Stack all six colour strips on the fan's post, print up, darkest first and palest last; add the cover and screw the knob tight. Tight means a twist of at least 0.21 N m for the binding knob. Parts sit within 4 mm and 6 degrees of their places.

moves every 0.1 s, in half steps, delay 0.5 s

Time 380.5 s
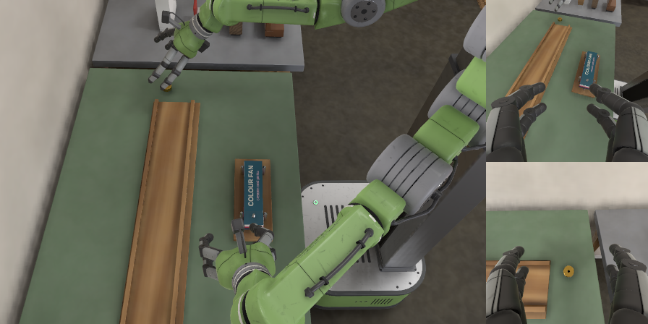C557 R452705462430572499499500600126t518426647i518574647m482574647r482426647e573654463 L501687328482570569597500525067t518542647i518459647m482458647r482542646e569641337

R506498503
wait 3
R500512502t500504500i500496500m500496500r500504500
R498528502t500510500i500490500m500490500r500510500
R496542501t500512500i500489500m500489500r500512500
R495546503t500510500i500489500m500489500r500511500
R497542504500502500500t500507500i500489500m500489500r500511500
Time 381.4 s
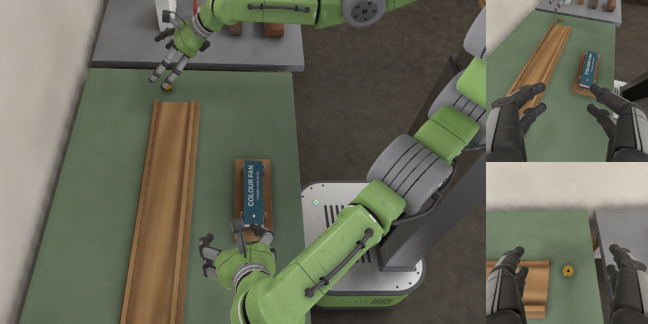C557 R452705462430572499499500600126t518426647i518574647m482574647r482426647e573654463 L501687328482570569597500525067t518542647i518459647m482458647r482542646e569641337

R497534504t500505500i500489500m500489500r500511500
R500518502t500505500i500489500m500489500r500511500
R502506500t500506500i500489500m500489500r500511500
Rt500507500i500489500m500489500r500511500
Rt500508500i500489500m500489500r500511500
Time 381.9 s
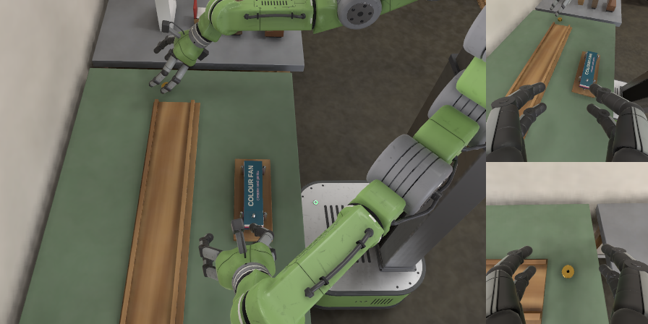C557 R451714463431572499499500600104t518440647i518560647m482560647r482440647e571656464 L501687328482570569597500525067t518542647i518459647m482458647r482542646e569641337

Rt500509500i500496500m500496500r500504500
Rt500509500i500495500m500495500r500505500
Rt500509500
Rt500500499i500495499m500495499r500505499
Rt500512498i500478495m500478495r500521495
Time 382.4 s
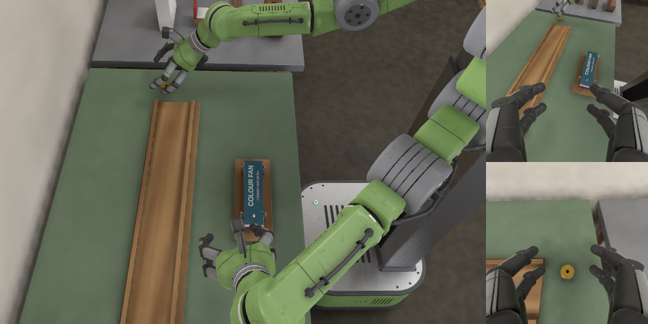C557 R451717463431572500500500600077t518450647i518543647m482543647r482457647e570657463 L501687328482570569597500525067t518542647i518459647m482458647r482542646e569641337

Rt500504500i500498500m500498500r500502500
R502512502t500505500i500498501m500498501r500502501
R502526502t500504501
R502536500
R500532500t500502500i500496500m500496500r500503500
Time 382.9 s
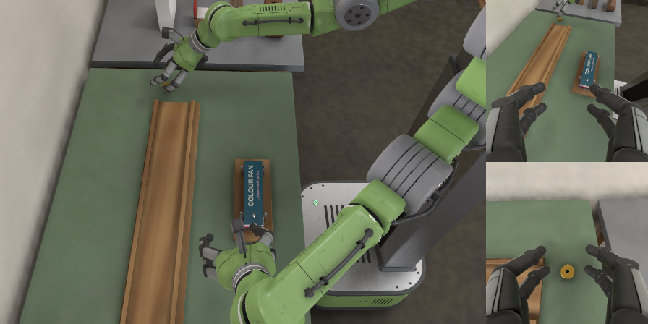C557 R451718463431572500500500600054t518462646i518531646m482531646r482469646e570657463 L501687328482570569597500525067t518542647i518459647m482458647r482542646e569641337

R504524501t500502500i500499500m500499500r500501500
Rt500501500
Rr500499500
Ri500501500m500501500
Rt500502500i500498500m500498500r500502500
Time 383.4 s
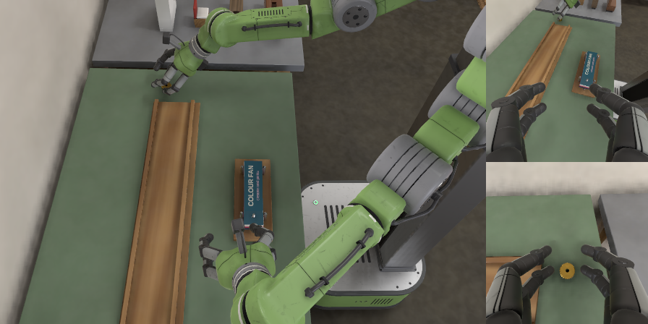C557 R451724463431572500500500600043t518470647i518529647m482529647r482471647e569658463 L501687328482570569597500525067t518542647i518459647m482458647r482542646e569641337

Rt500508500i500492500m500492500r500508500
Rt500509500r500509500
Rt500508498i500488497m500488497r500512497
Rt500501500i500499500m500499500r500501500
Rt500502500i500498500m500499500r500501500
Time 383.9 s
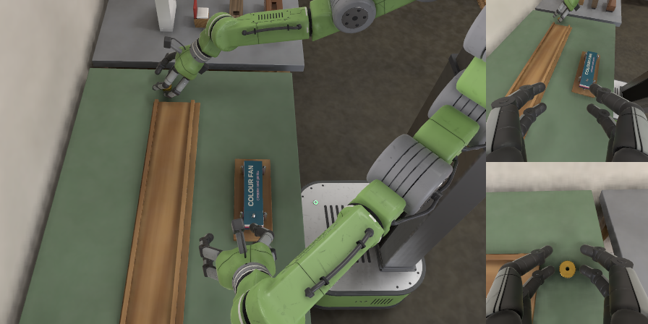C557 R451725463431572500500500600041t518471647i518528647m482528647r482471647e569659463 L501687328482570569597500525067t518542647i518459647m482458647r482542646e569641337

Rt500514495i500482493m500479492r500521492
Rt500527487i500464480m500462479r500538479
Rt500528483i500461474m500456472r500544472
Rt500514492i500479487m500462478r500538478
R502496502t500509496i500487494m500469485r500531485
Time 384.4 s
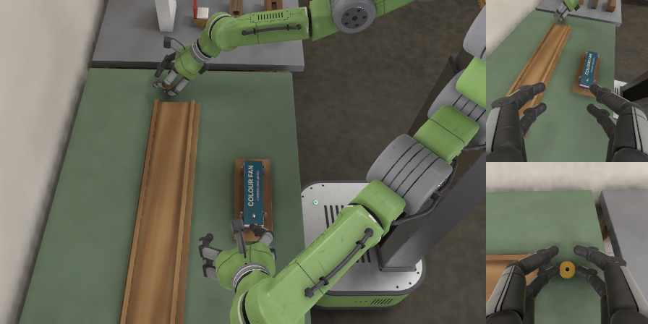C557 R451725463431572500500500600023t518480646i518519646m482521646r482479646e569659463 L501687328482570569597500525067t518542647i518459647m482458647r482542646e569641337

R502476502t500506498i500492497m500474489r500526489
R502450500t500504498i500494497m500477490r500523490
R508426489500498502500t500491504i500514506m500498501r500501501
R521418473500494500500t500491504
R537434448500488500500r500502501
R554464424500484500500i500505502m500495500r500504500
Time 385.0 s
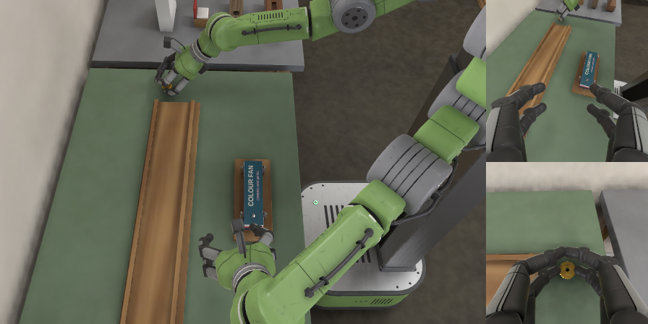C557 R451725463431572500500500600000t518493642i518503640m482519645r482482645e569659463 L501687328482570569597500525067t518542647i518459647m482458647r482542646e569641337

R565490408500482500500
R568498402500480500500m500494499r500506499
R567502404498480500500
R568504402498480498500m500494498r500507498
R567502404498480500500m500493497
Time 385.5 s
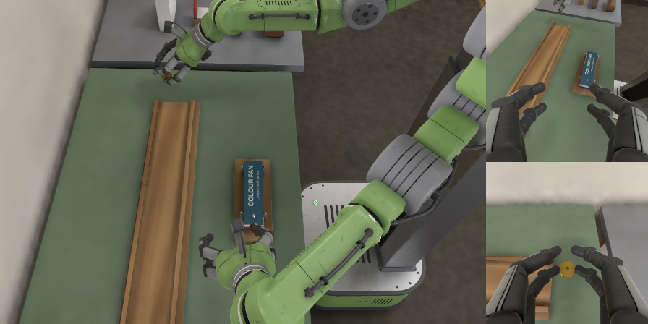C557 R454709457430571497496500600015t518484646i518515646m482520647r482480647e575655463 L501687328482570569597500525067t518542647i518459647m482458647r482542646e569641337

R568502402500478500500r500508497
R567502404500478500500m500492497
R568502402498480500500r500508497
R567502404498480500500r500509497
R567502404498480498500m500491497
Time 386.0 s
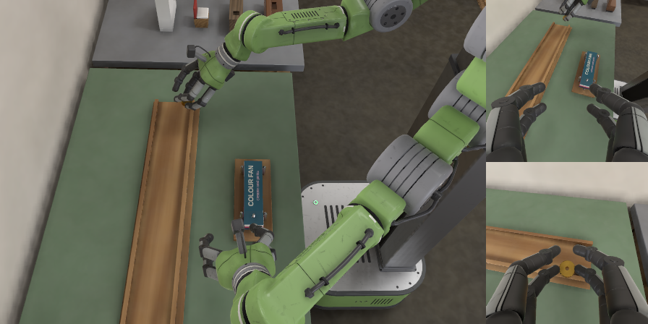C557 R470708432432572486480500598018t518483646i518517646m482520648r482480648e587656461 L501687328482570569597500525067t518542647i518459647m482458647r482542646e569641337

R568502402498478498500
R567504404498478500500m500490496r500510496
R569504404500480500500
R569502404500480500500m500489496r500511496
R568500402498480500500
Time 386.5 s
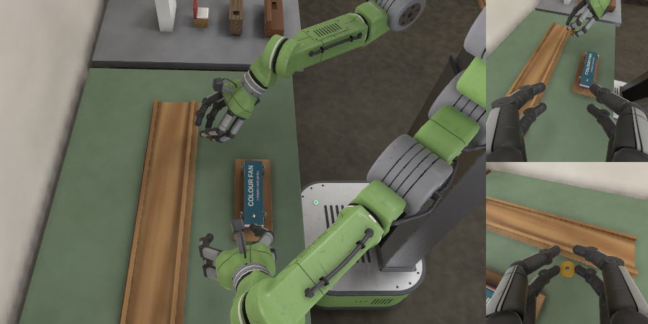C557 R488708404435572474461499592018t518483646i518517646m482520647r482481647e594656462 L501687328482570569597500525067t518542647i518459647m482458647r482542646e569641337

R565502404498478498500m500488496
R556502420498482498500r500512496
R542500442498486500500
R528498464m500487496
R515498482500494500500r500513496
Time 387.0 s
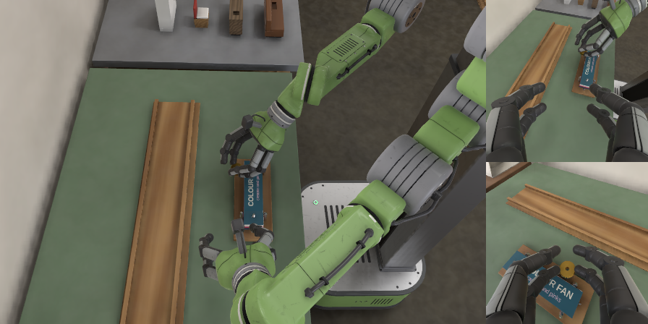C557 R503709381440572464448499585018t518483646i518517646m482519647r482481647e593656460 L501687328482570569597500525067t518542647i518459647m482458647r482542646e569641337

R507500495m500486496
hold
Rr500514495
Rm500485495
Rr500515495
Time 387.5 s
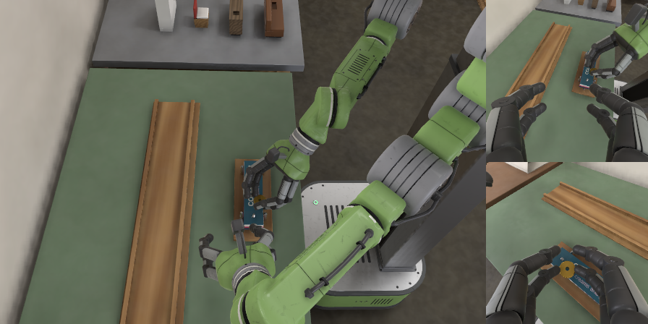C557 R516709361446572456437500578018t518483646i518517646m482519647r482481647e591656454 L501687328482570569597500525067t518542647i518459647m482458647r482542646e569641338

R495498495
R486500487
R481500482m500484494r500516494
R481500482
R488502490r500517494
R496508497m500483494
